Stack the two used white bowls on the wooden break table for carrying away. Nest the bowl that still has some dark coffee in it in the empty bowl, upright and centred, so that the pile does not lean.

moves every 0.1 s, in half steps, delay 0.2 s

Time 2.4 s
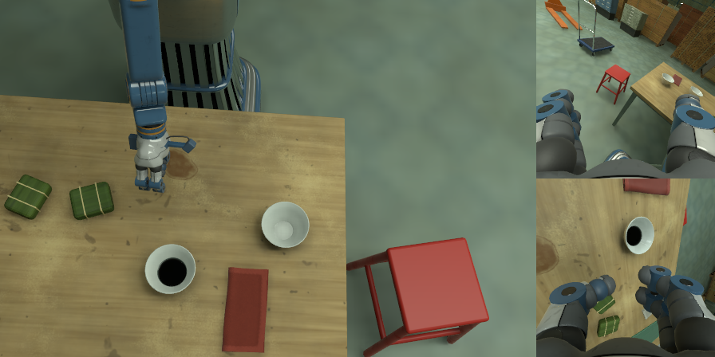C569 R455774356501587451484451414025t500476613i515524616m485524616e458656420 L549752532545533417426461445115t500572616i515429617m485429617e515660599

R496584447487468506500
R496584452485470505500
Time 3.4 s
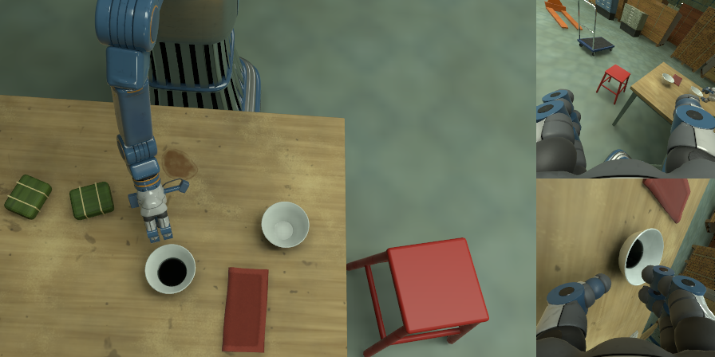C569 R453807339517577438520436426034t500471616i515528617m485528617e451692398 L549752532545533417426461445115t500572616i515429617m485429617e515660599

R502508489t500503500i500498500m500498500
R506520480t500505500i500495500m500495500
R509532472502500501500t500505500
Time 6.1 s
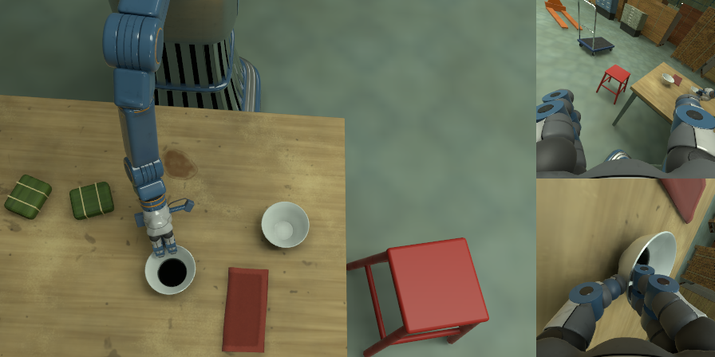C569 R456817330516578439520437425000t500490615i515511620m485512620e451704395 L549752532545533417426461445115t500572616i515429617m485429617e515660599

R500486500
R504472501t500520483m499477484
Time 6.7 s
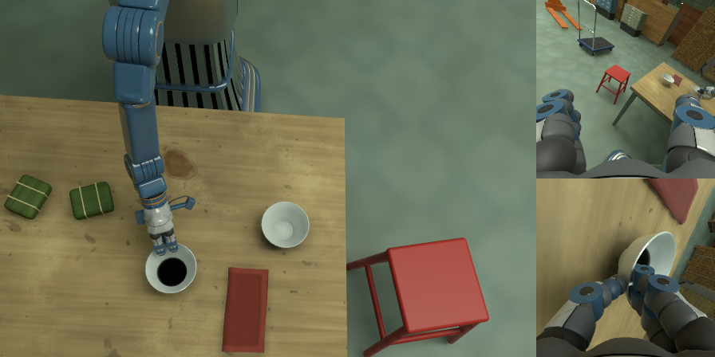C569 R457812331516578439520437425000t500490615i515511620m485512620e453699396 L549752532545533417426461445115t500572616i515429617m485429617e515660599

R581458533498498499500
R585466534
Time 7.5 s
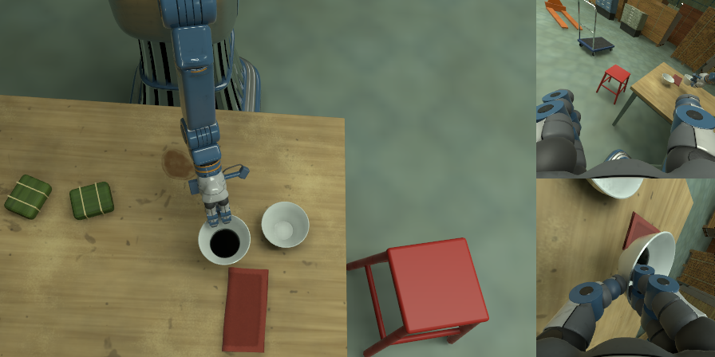C569 R490797345517577439520437425000t500490615i515511620m485512620e478682404 L549752532545533417426461445115t500572616i515429617m485429617e515660599

R588500538
R586502537497500501500
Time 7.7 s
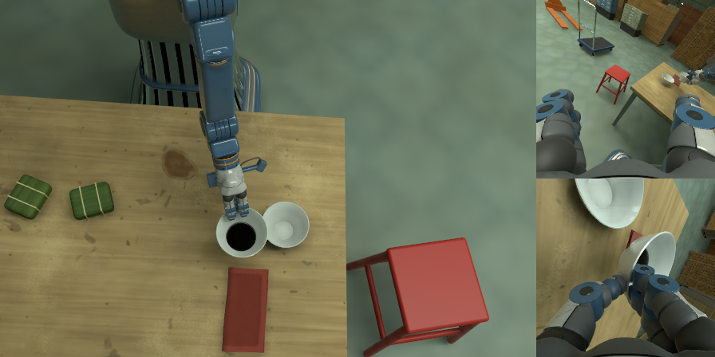C569 R500796349517577439521436426000t500490615i515511620m485512620e485681407 L549752532545533417426461445115t500572616i515429617m485429617e515660599

R576506533
R564508527
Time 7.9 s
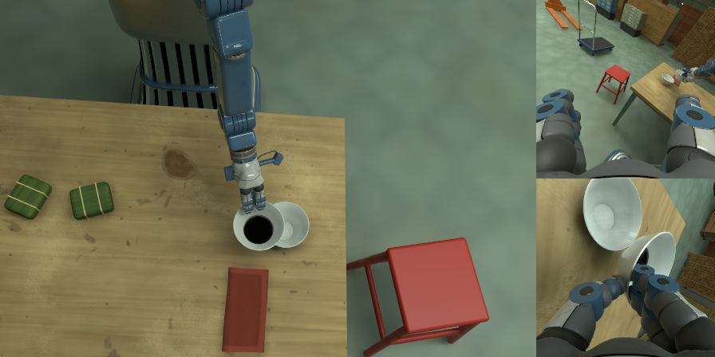C569 R510796353518577439521436426000t500490615i515511620m485512620e492680410 L549752532545533417426461445115t500572616i515429617m485429617e515660599

R545510519
R527510513
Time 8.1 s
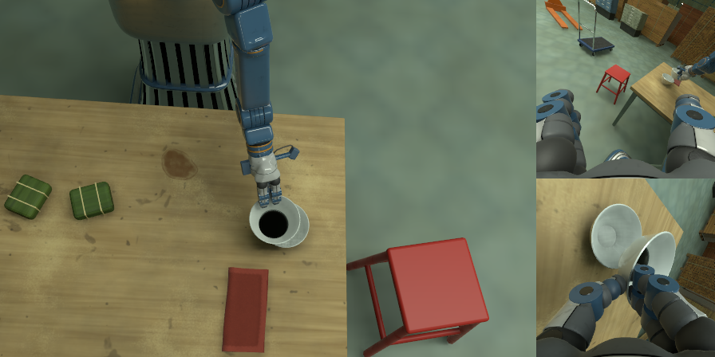C569 R519796357517577438521436426000t500490615i515511620m485512620e499681413 L549752532545533417426461445115t500572616i515429617m485429617e515660599

R513506506
hold
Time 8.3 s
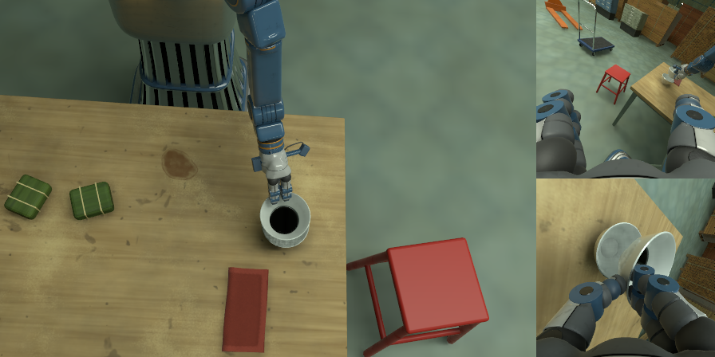C569 R524798359517577438521436426000t500490615i515511620m485512620e504683415 L549752532545533417426461445115t500572616i515429617m485429617e515660599

hold
hold
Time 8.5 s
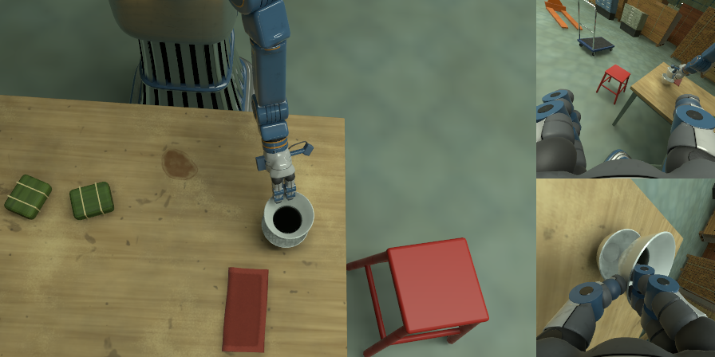C569 R526799360517577438521436426000t500490615i515511620m485512620e505684416 L549752532545533417426461445115t500572616i515429617m485429617e515660599

hold
R498510499498500499500
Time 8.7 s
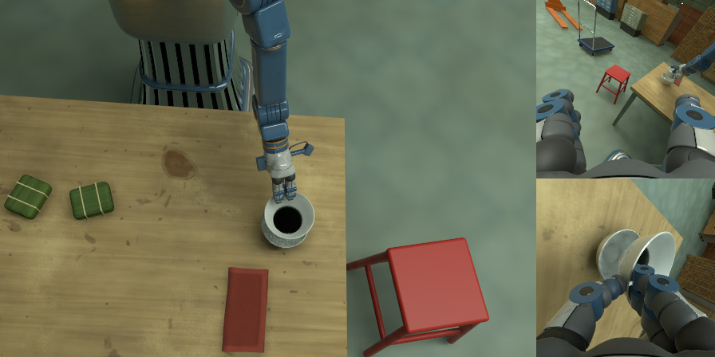C569 R526799360517576438521436426000t500490615i515511620m485512620e505684416 L549752532545533417426461445115t500572616i515429617m485429617e515660599

R497522498
R495534497498500499500
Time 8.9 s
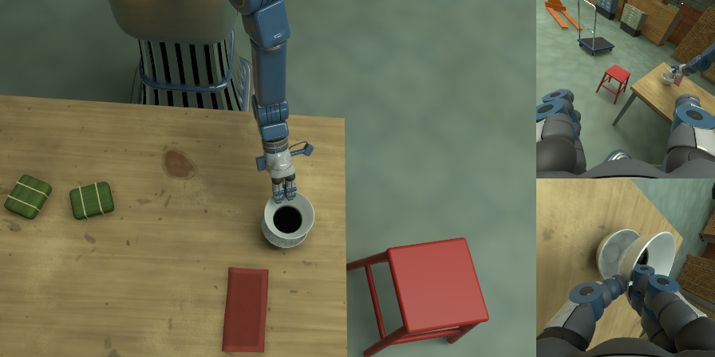C569 R526799360517577438521436426000t500490615i515511620m485512620e505684416 L549752532545533417426461445115t500572616i515429617m485429617e515660599

R498540496497500498500
R497538501e500536486
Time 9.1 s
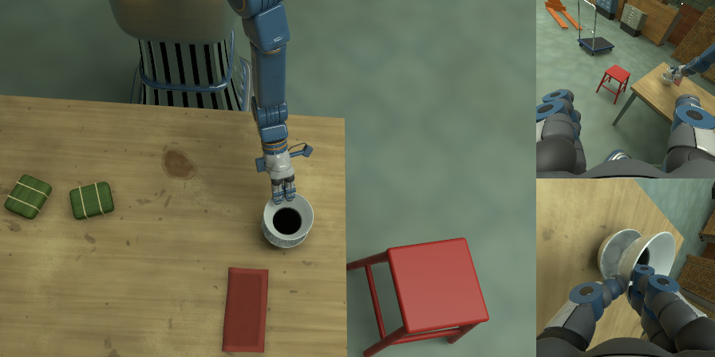C569 R525801359518576438521435427000t500490615i515511620m485511620e505686415 L549752532545533417426461445115t500572616i515429617m485429617e515660599

R499528502e498526489
R497520501
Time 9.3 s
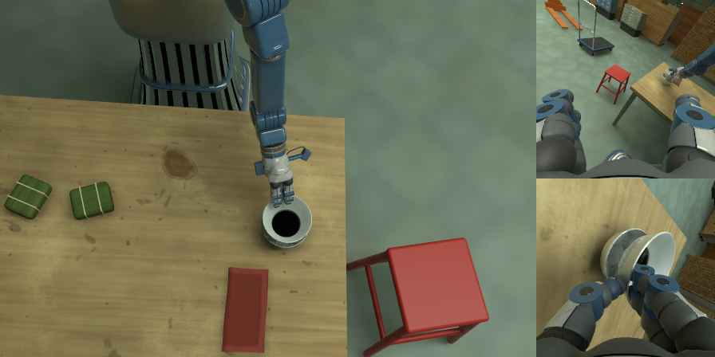C569 R525806359518576437520435427000t500490615i515511620m485511620e506690413 L549752532545533417426461445115t500572616i515429617m485429617e515660599

R500514500t500519484i502478484m498475482
R500508500
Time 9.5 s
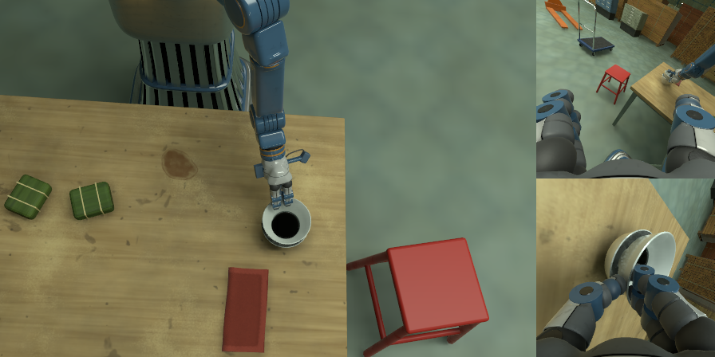C569 R525809359518575437520434427000t500490615i515511620m485511620e506694412 L549752532545533417426461445115t500572616i515429617m485429617e514660599

hold
hold
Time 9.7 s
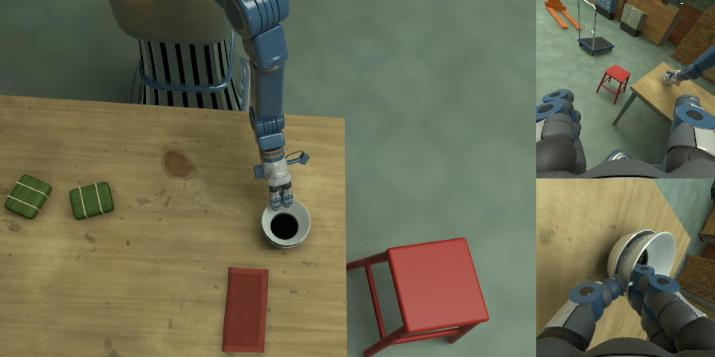C569 R525811359518575437520434427000t500490615i515511620m485511620e506695411 L549752532545533417426461445115t500572616i515429617m485429617e514660599

hold
R500498500t500510493i501488493m499486492
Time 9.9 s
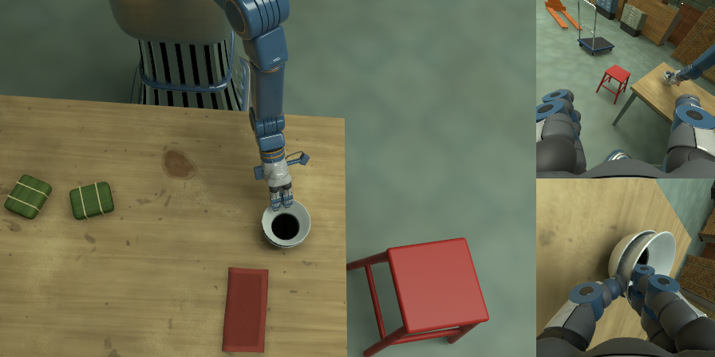C569 R525812359518575437520434427000t500490615i515511620m485511620e506696411 L549752532545533417426461445115t500572616i515429617m485429617e514660599

Rt500499500i500499500m500499500
Ri500503499m500504499
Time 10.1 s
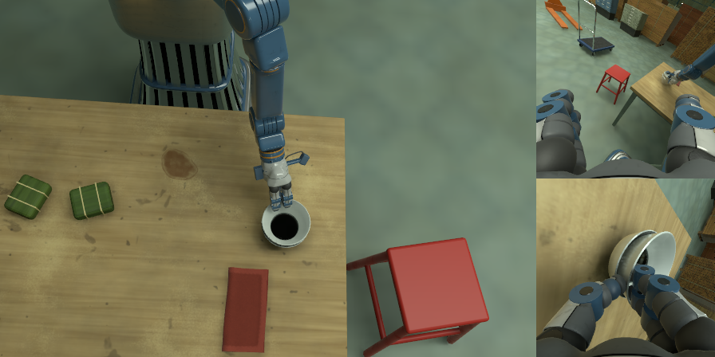C569 R525812359518575437520434427000t500490615i515511620m485511620e506696411 L549752532545533417426461445115t500572616i515429617m485429617e514660599

Rt500499500i500502497m500503498
Rt500498500i500503497m500504498
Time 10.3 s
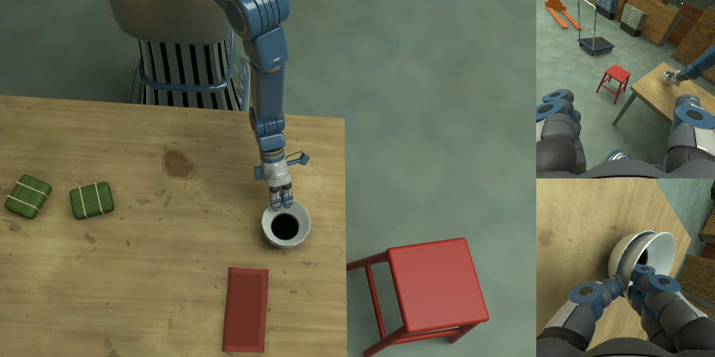C569 R525812359518575437520434427000t500489615i515512620m485512621e506696411 L549752532545533417426461445115t500572616i515429617m485429617e514660599

Rt500497500i500505499m500503498
Rt500490500i500510499m500510499
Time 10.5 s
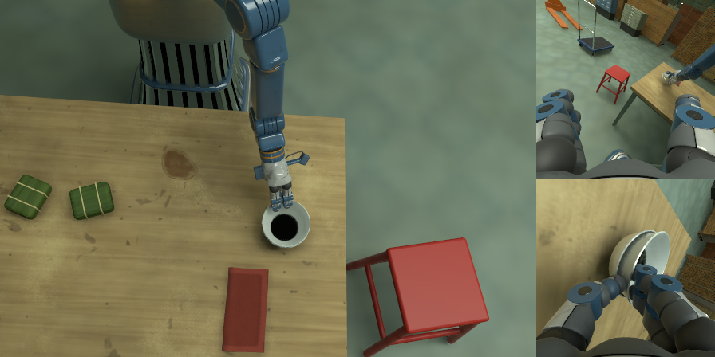C569 R525811359518575437520434427003t500488615i515514620m485514621e506696411 L549752532545533417426461445115t500572616i515429617m485429617e514660599

Rt500482500i501517499m500513499
Rt500481499i500511498m500510498
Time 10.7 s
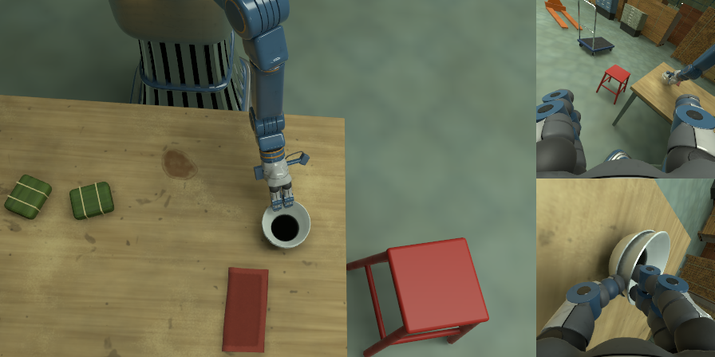C569 R525811359518575437520434428006t500487615i515516619m485516619e506696411 L549752532545533417426461445115t500572616i515429617m485429617e514660599

Rt500489500i500506499m500506499
Rt500496500
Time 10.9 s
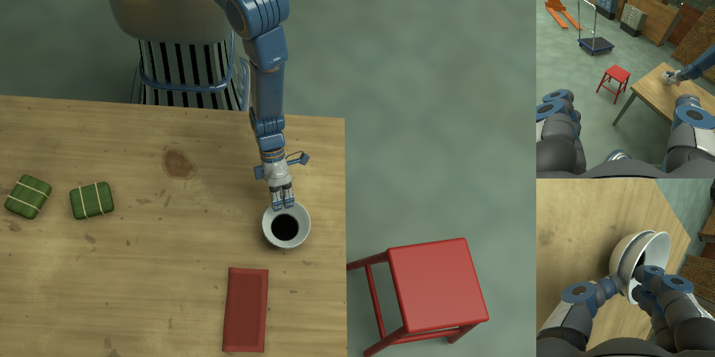C569 R525811359518575437520434428017t500481615i515521618m485521618e506696411 L549752532545533417426461445115t500572616i515429617m485429617e514660599

Rt500501501
hold
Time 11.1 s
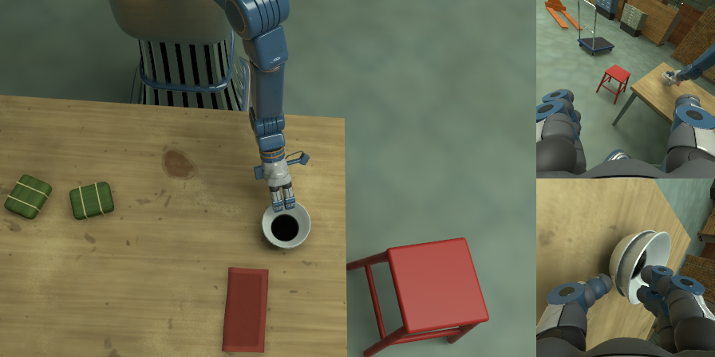C569 R525811359518575437520434428033t500471615i515527617m485526617e506696411 L549752532545533417426461445115t500572616i515429617m485429617e514660599

hold
hold
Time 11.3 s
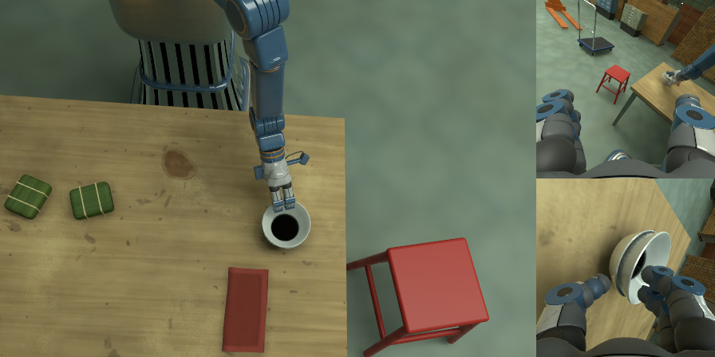C569 R525811359518575437520434428034t500470615i515527617m485526617e506696411 L549752532545533417426461445115t500572616i515429617m485429617e514660599

hold
R505496503500510500500
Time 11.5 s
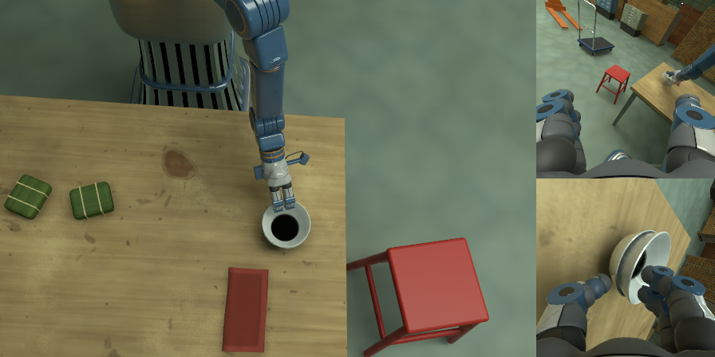C569 R525811359518575437520434428033t500471616i515527617m485526617e506696411 L549752532545533417426461445115t500572616i515429617m485429617e514660599

R509494508500520500500
R514494511499528502500
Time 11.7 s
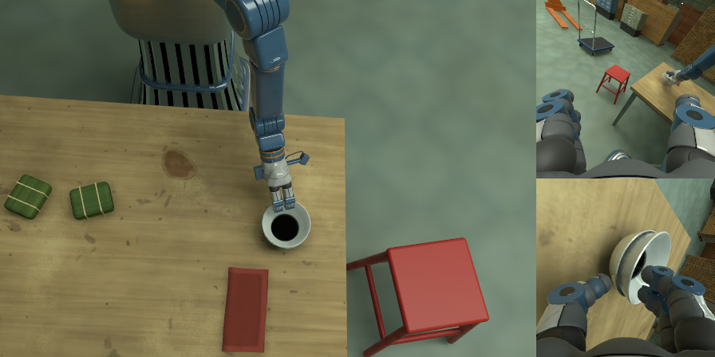C569 R525811359518575437520434428033t500472616i515527617m485526617e506696411 L549752532545533417426461445115t500572616i515429617m485429617e514660599

R516496513499532502500
R519500515500534500500
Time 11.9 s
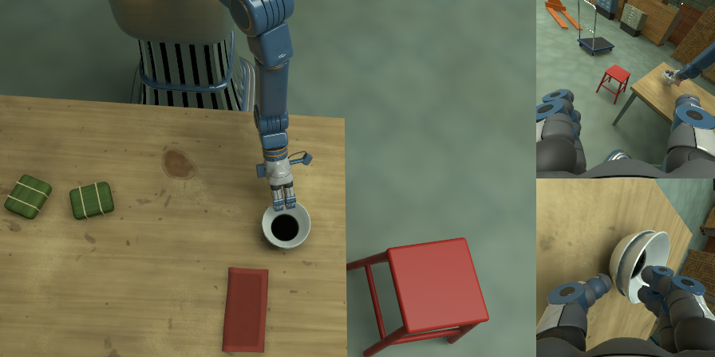C569 R526811360514575436515434426033t500472616i515527617m485526617e509696414 L549752532545533417426461445115t500572616i515429617m485429617e514660599

R517502514500532500500
R516504513500524500500
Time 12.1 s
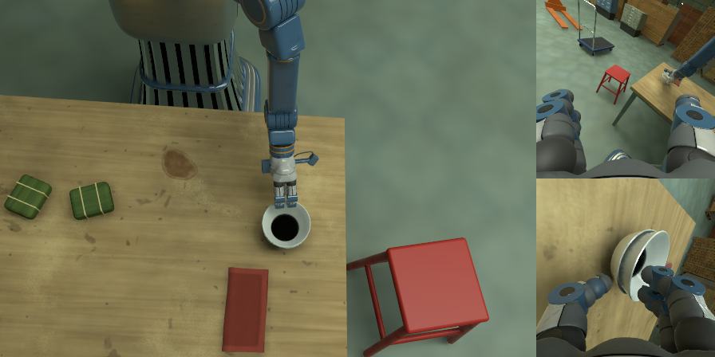C569 R528811361505575434506434425033t500472616i515527617m485526617e515696418 L549752532545533417426461445115t500572616i515429617m485429617e514660599

R511508509500514500500
R504510505500506500500
